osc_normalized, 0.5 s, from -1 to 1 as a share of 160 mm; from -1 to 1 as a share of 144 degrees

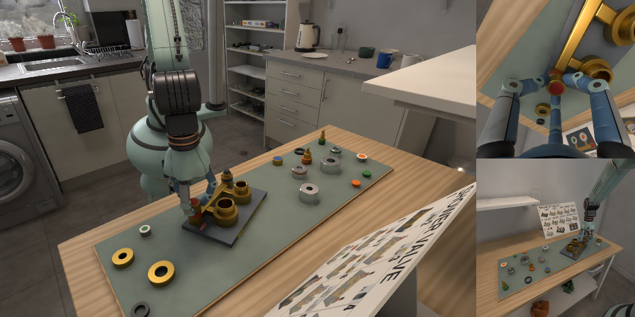R 437 -83 77, -1 0 -100, 87 48 0, 25, tips 0 -19 146, 18 11 146, -18 10 146. Base. Camera 901 -203 469, -77 39 -51, 46 89 -2

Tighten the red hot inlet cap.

[-0.002, -0.001, 0.001, 0.000, 0.001, -0.332, 0.87, 0.000, 0.000, 0.000, 0.000, 0.000, 0.000, 0.000, 0.000, 0.000, 0.000, 0.000, 0.000]
